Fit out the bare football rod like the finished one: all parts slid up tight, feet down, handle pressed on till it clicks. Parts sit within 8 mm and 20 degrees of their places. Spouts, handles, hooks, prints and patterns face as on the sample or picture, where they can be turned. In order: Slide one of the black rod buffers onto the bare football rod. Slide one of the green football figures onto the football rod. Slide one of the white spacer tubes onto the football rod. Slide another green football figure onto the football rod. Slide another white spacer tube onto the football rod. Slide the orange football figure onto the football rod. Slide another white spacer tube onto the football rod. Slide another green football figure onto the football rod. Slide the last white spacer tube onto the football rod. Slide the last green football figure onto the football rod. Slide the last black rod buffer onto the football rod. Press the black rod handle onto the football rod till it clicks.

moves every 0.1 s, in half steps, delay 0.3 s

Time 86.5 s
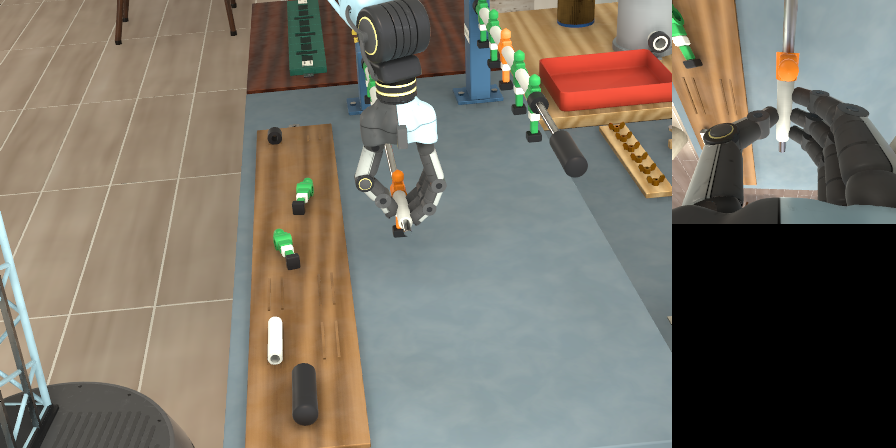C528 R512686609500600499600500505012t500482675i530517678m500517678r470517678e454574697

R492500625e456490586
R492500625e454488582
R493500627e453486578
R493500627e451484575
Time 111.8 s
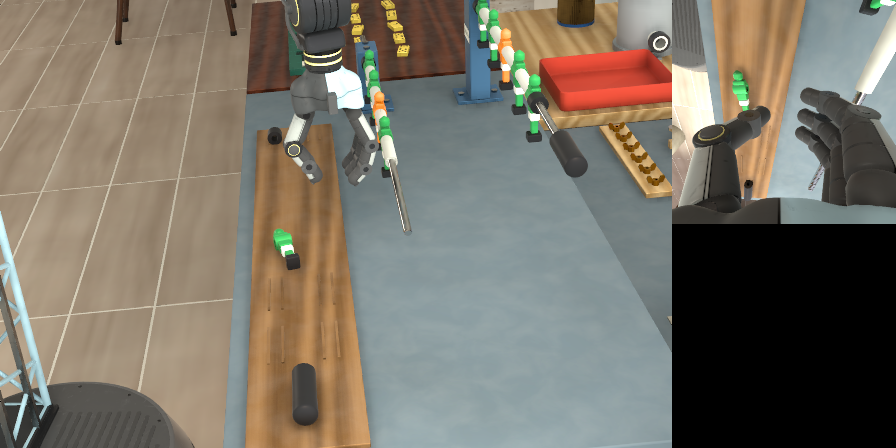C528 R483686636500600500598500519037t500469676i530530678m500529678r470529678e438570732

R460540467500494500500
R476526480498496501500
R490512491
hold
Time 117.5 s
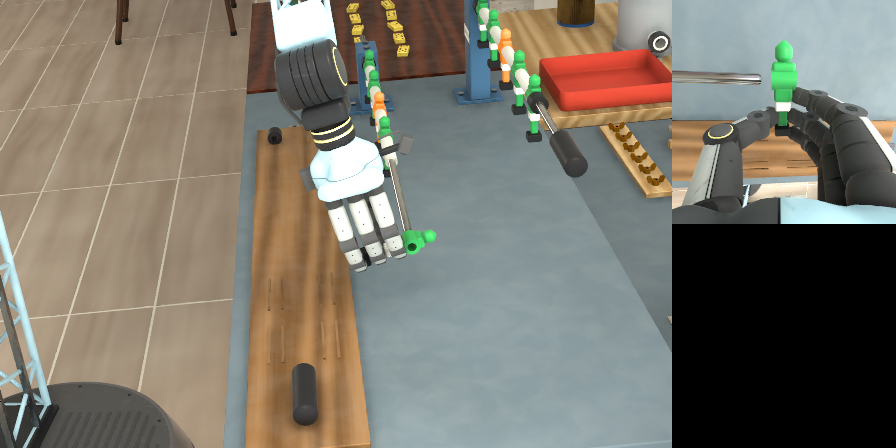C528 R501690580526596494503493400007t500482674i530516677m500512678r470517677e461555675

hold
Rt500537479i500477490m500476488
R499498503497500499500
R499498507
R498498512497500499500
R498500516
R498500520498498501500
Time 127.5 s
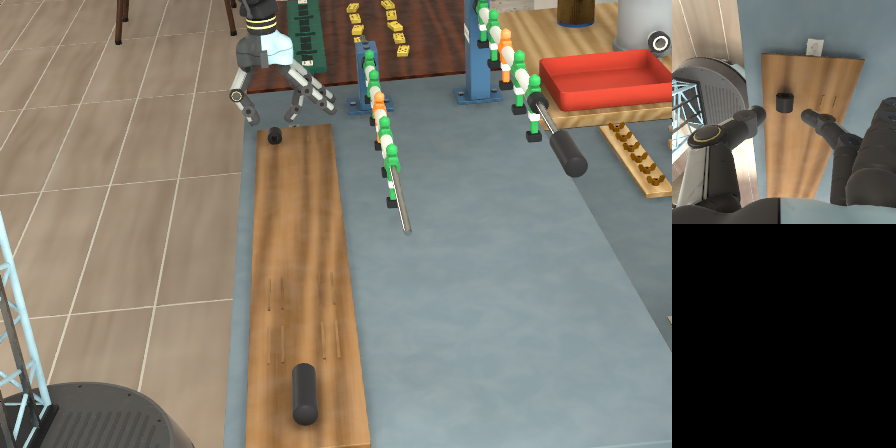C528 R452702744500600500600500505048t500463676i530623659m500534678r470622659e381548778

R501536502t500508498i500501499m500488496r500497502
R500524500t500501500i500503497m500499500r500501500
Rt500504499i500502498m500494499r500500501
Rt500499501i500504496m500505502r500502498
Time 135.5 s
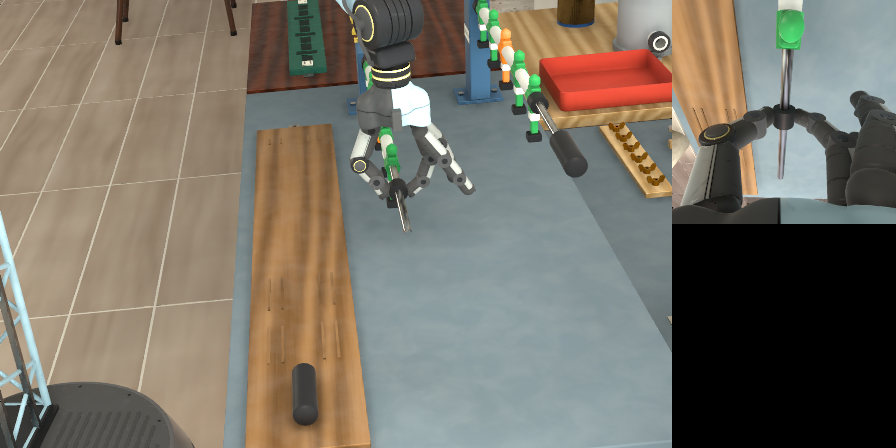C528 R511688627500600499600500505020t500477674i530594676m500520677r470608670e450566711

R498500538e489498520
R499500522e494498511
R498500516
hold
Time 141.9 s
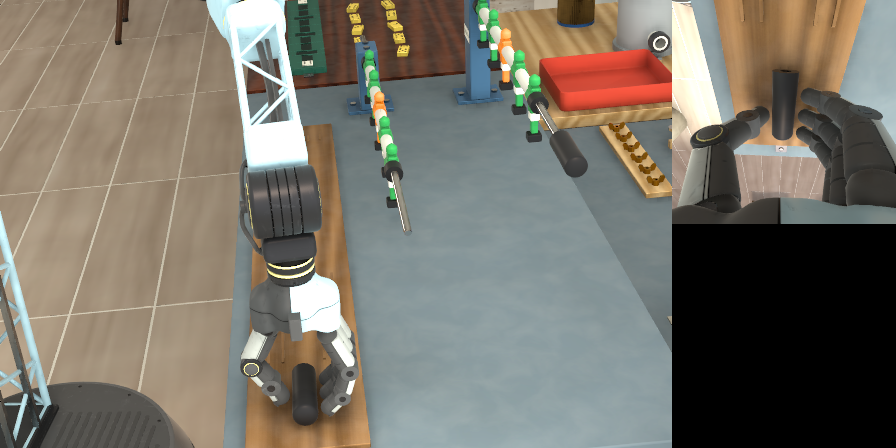C528 R474710524500600500600500506035t500470674i530529677m500528677r470529677e449588624

hold
Ri500501500m500501500
hold
Rt500501500i500499500m500499500r500499500
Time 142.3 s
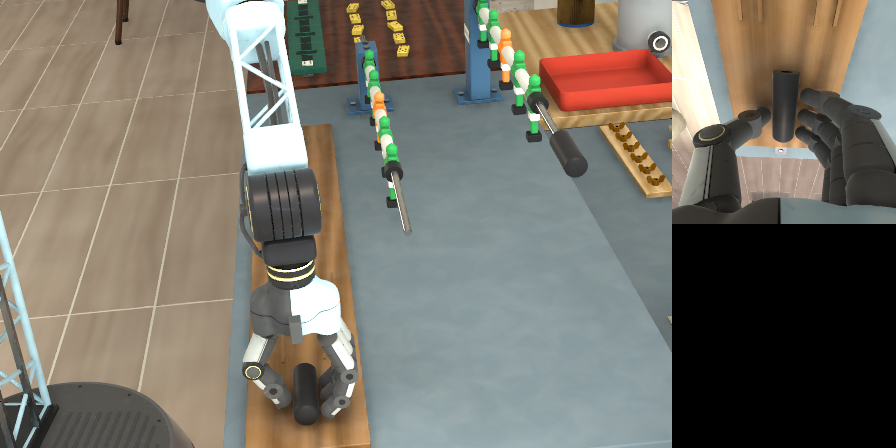C528 R474710524500600500600500505037t500469676i530530678m500530678r470529678e449588624

R500502500t500505500i500495500m500495500r500496500
hold
Rt500505500i500495500m500495500r500496500
Rt500505500i500495500m500495500r500496500
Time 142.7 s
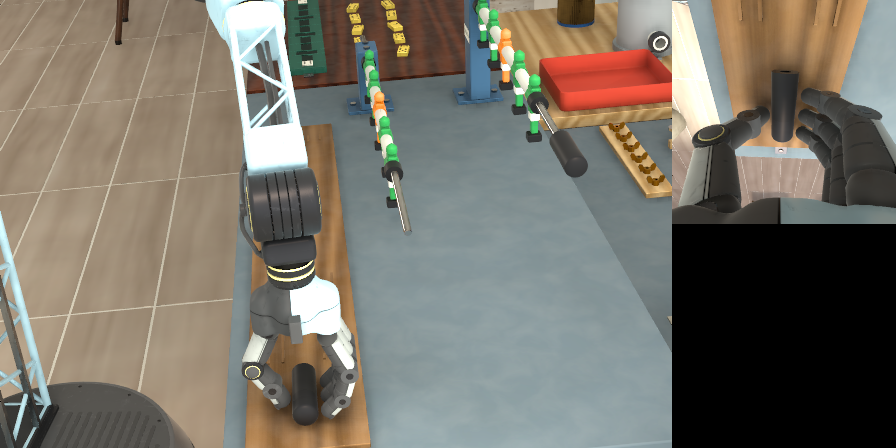C528 R474710524500600500600500505038t500468676i530530678m500530678r470529678e449588624

Rt500499500i500495500m500495500r500499500
Rt500501500i500499500m500499500
Rt500516495i500494498m500493498r500493498
Rt500533485i500486494m500485494r500484494
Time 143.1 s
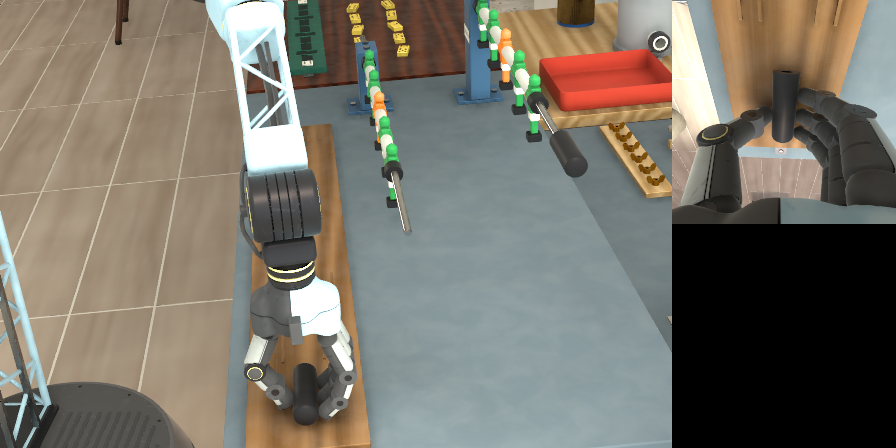C528 R474711524500600500600500505029t500472676i530525678m500525678r470526678e449589624

R501494502t500544475i500478491m500477490r500477491
R505486507t500541476r500476491
R517474521t500541477i500478491m500476490r500475491
R533464538t500540478e520480542
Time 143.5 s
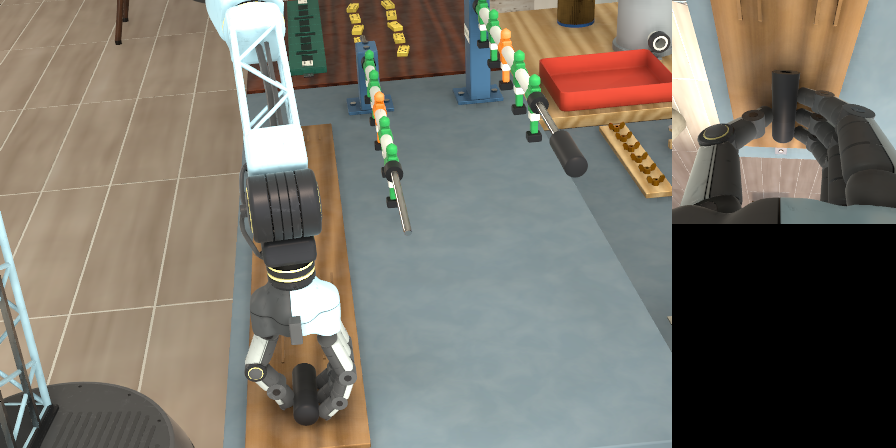C528 R474711524500600500600500505026t500475675i530523678m500524678r470525678e449589624

R554456562e526474561
R567456582e528472571
R579454595503500501500e525468576
R582458598e520472574
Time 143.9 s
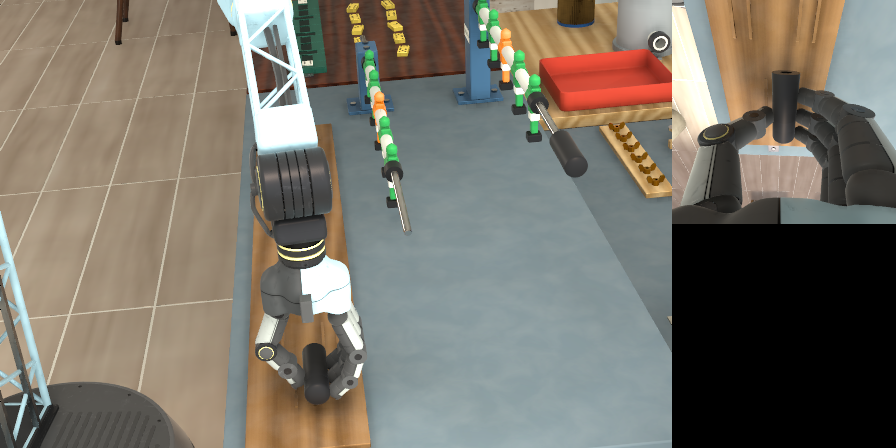C528 R479705529500600500600500505025t500476675i530523677m500524678r470525678e452585629

R584460597e516474574
R584460597e513474568
R575464590503500501500e509478557
R565468577e506482545
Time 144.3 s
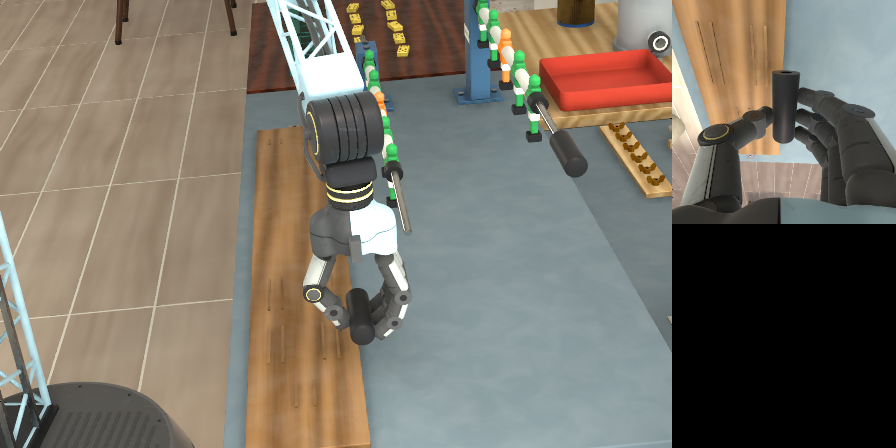C528 R496696549500600501600500505025t500476675i530523677m500524678r470525678e457579645

R547478554502500499500
R530486535
R514492518
hold
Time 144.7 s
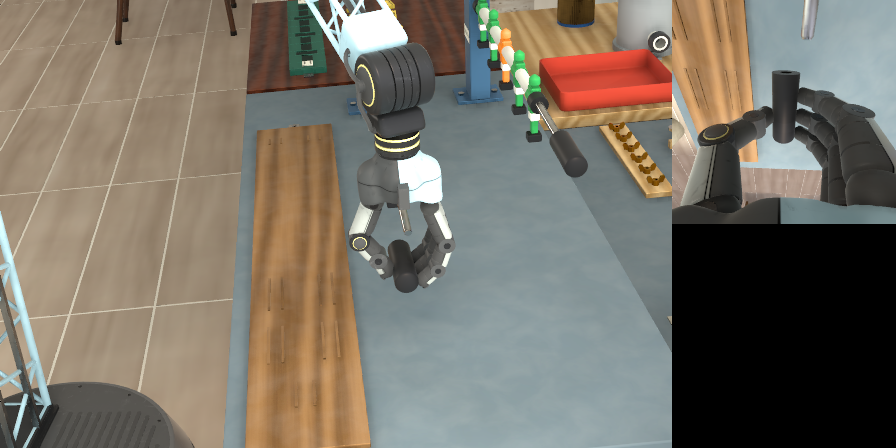C528 R511688567499600501600501505025t500476675i530523677m500524678r470525678e459574658

hold
hold
R500500500
hold
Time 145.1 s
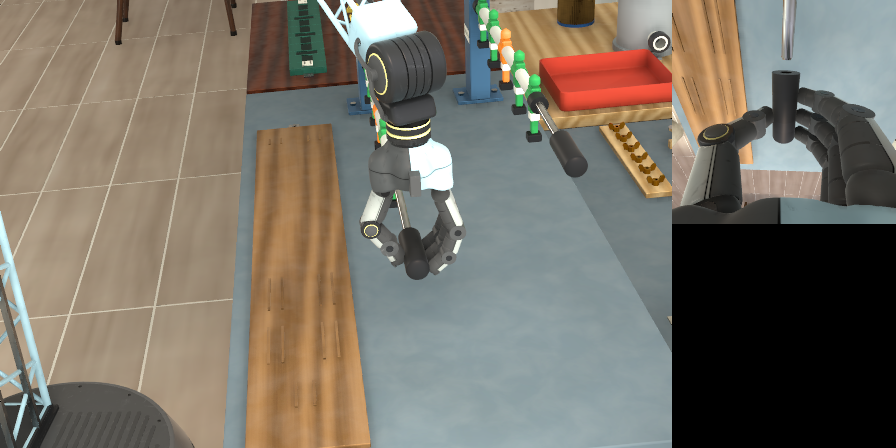C528 R514687570500600502600500505025t500476675i530523677m500524678r470525678e459573661

hold
R498500501
R499500503500502500500
R499500507
R498500510
R498498516500502500500
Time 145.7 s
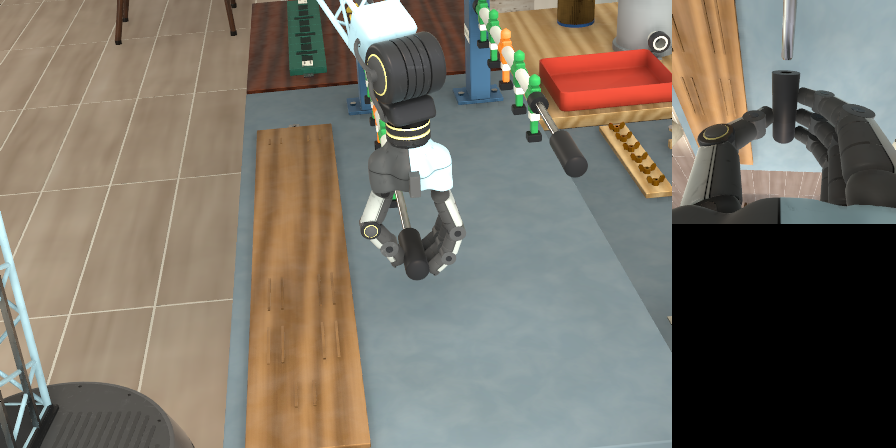C528 R514687570500600502600500505025t500476675i530523677m500524678r470525678e459573661

R499498522
R497500529e498502531
R498500536
R498500542
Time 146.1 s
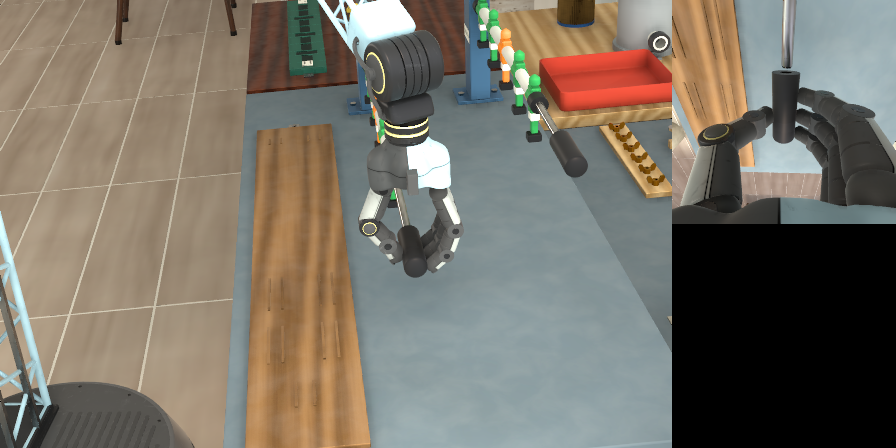C528 R513687573500600502600500504025t500476675i530523677m500524678r470525678e460572663

R498498546
R496500547e495500545
R497500545
R496500536
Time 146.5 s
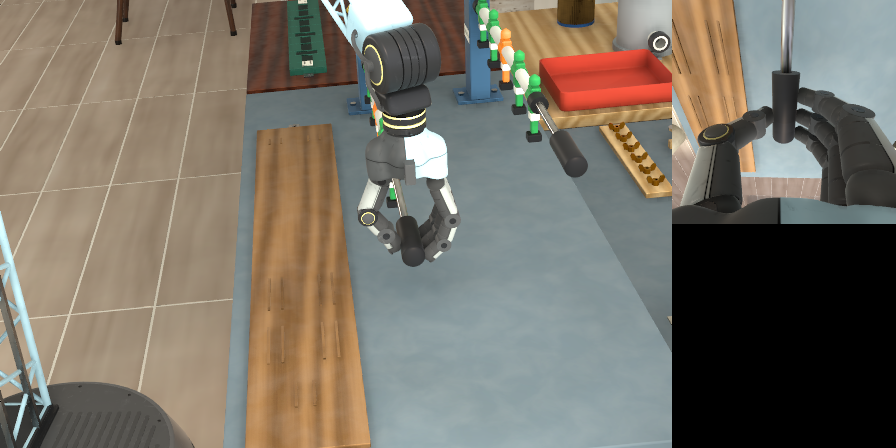C528 R513687581500600502600500504025t500476675i530523677m500524678r470525678e459571670

R497500529
R498502527
R498500531
R498500536
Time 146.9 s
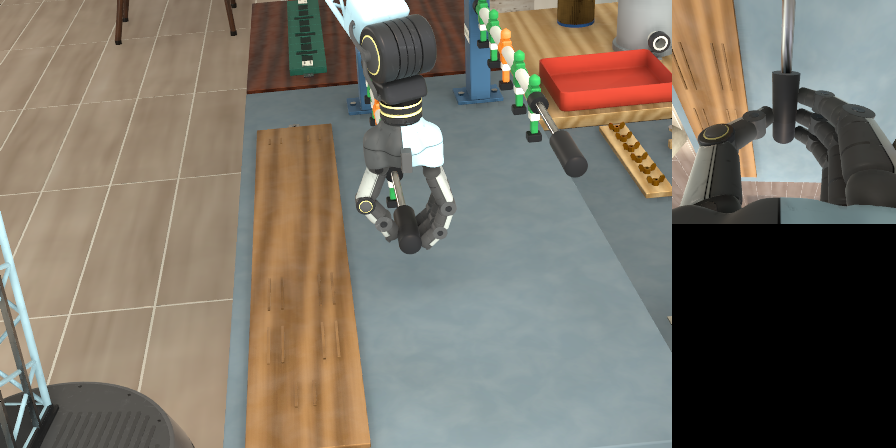C528 R513687588500600501600500503024t500476675i530523677m500524678r470525678e459570678

R498500536
R499500535
hold
R500500526
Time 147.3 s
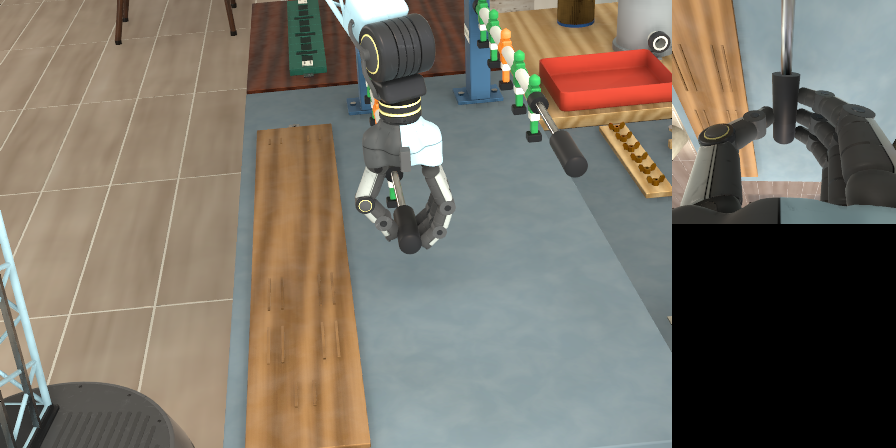C528 R512687589500600500600500502024t500477674i530523677m500524678r470526678e459570680

R500500515e499506498
R501500508
R501500502
R501500502
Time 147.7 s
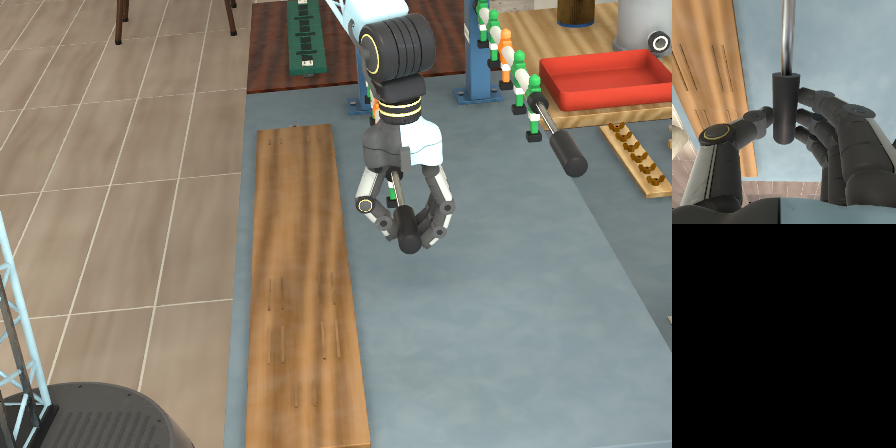C528 R512687589500600500600500503023t500477674i530523677m500524678r470526678e459570680

hold
R501500502
R500500500
hold
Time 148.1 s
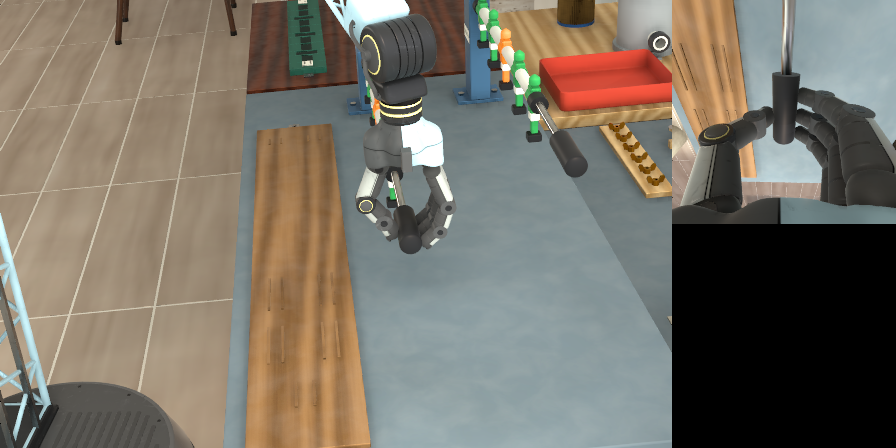C528 R513687589500600501600500504023t500477675i530523677m500524678r470526678e459570679

R501500497
R500500496
hold
hold
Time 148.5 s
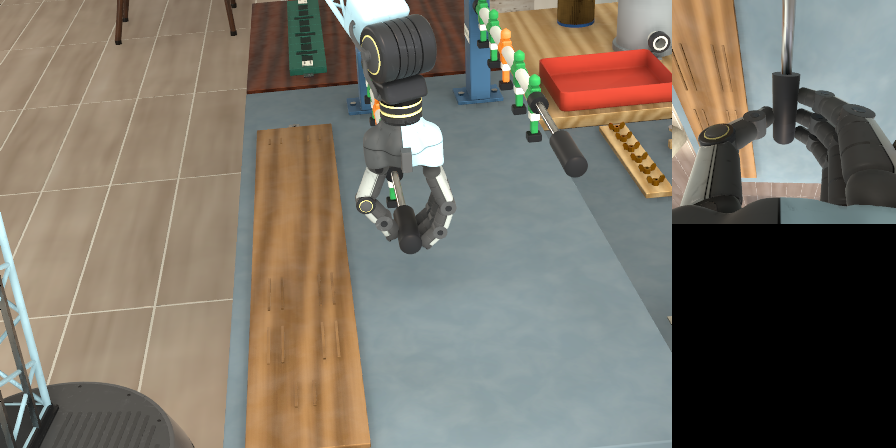C528 R513687589500600501600500504023t500477675i530523677m500524678r470526678e459570679

hold
R500500496t500521491i500488496m500488496r500487496
R501500497t500499500i500499500m500499500r500499500
Ri500501500m500501500r500501500
R499500498
R499492498t500501500i500501500m500501500r500501500
R499482498t500500499i500501500m500501500r500501500
R497462497t500496500i500505500m500505500r500505500e502482510
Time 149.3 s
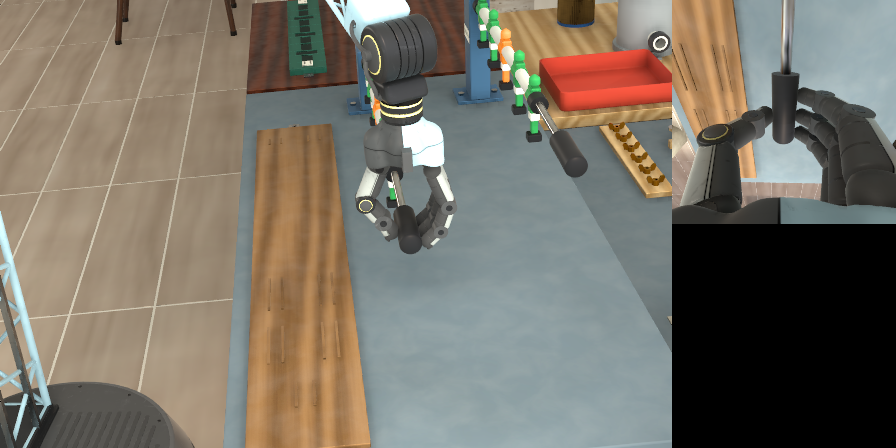C528 R513687589500600502600500504027t500474675i530524678m500525678r470527678e459570678

R491444499t500490500i500510500m500510500r500508500e501474519
R480432500t500487501i500512500m500511500r500510500
R466426497t500486501i500512500m500511500r500511500
R448426496t500486501i500511500m500511500r500511500e501448532
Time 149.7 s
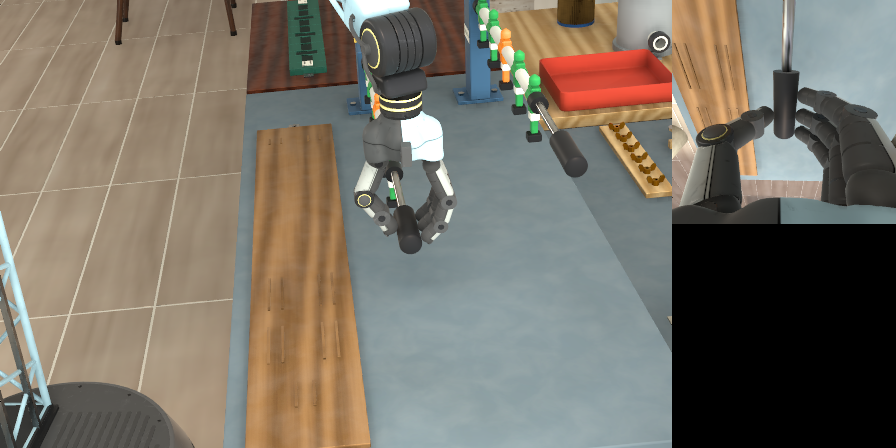C528 R512683588500600502600500503030t500474675i530526678m500527678r470529678e459568679

R438428498t500487501i500511500m500511500r500512500e498452536
R436434499t500487500i500512500m500512500r500512500e496460532
R446442496t500487500i500512500m500512500r500512500e496464526
R459462496t500487500i500512500m500512500r500512500
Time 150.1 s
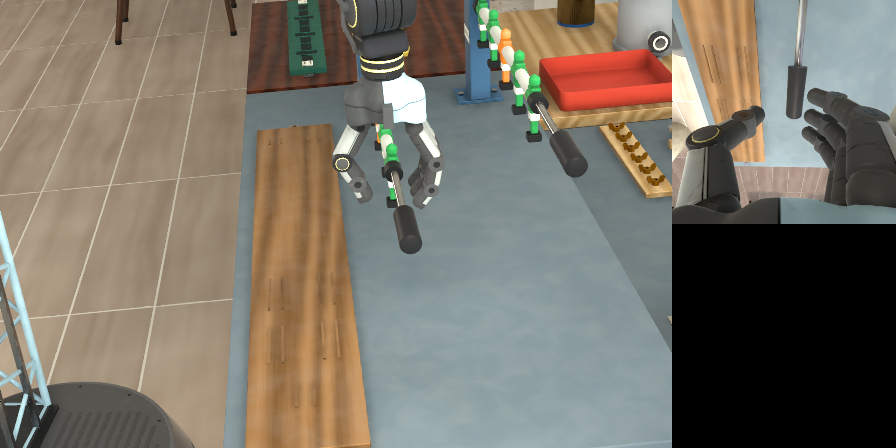C528 R506668588501600502600499504057t500459676i530540678m500540678r470541678e459558685

R475476497t500489500i500510500m500510500r500510500
R489490500t500492500r500506500
R496496500
hold
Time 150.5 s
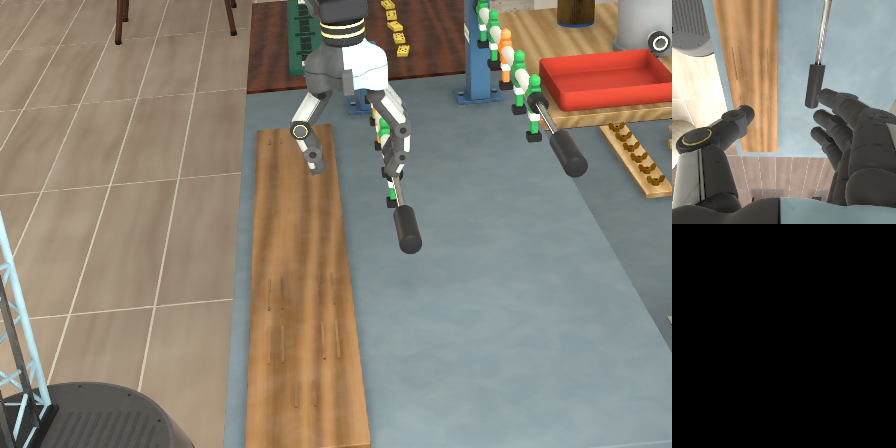C528 R494656588501600502600499503085t500445676i530554678m500554678r470555679e459550691

hold
hold
hold
hold
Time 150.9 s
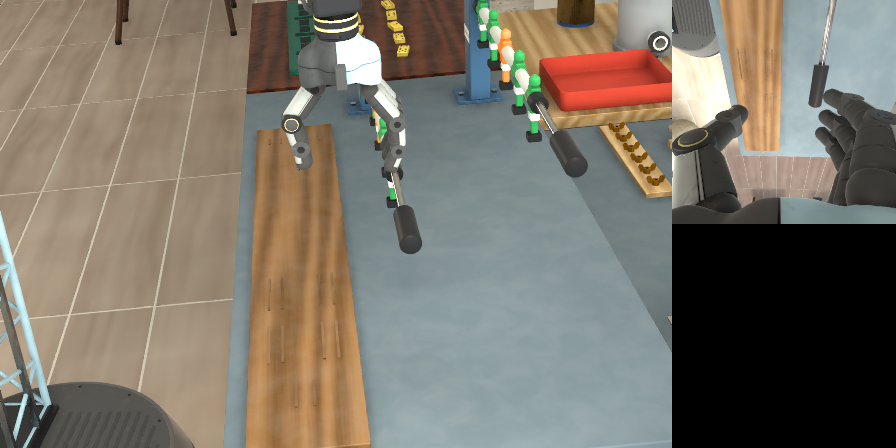C528 R493655588500600502600500504099t500438676i530560678m500560678r470560679e459549691

hold
hold
hold
hold
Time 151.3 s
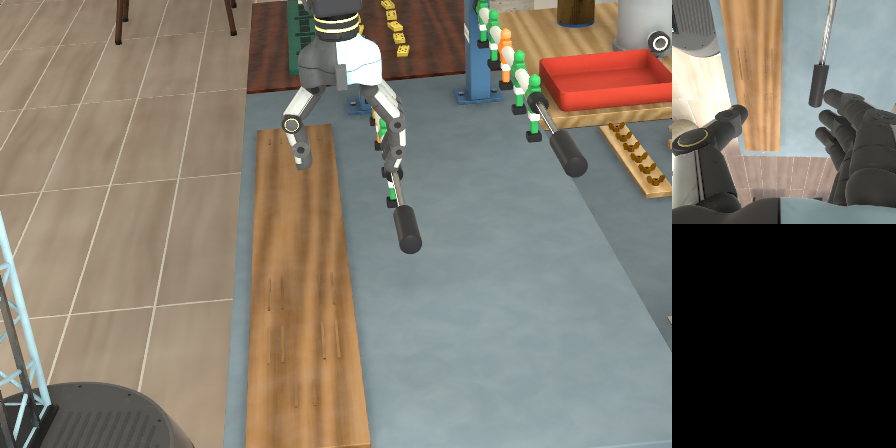C528 R493655588500600502600500504099t500437676i530560678m500560678r470560679e459549691

hold
hold
hold
hold
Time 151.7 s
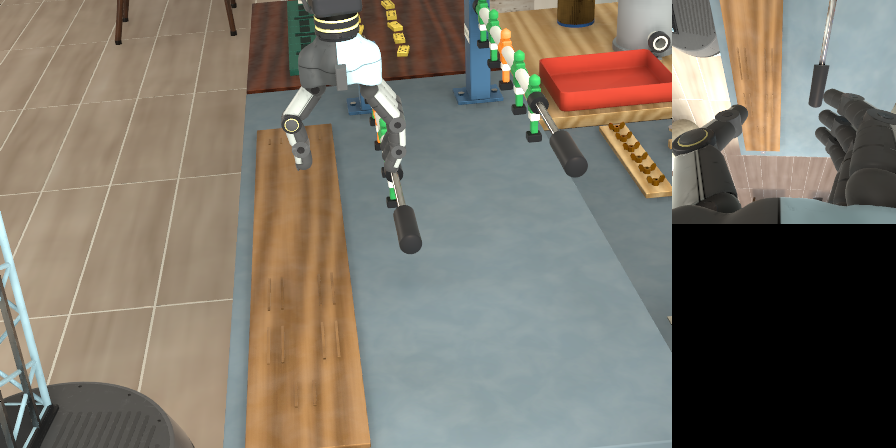C528 R493655588500600502600500504099t500437676i530560678m500560678r470560679e459549691

done
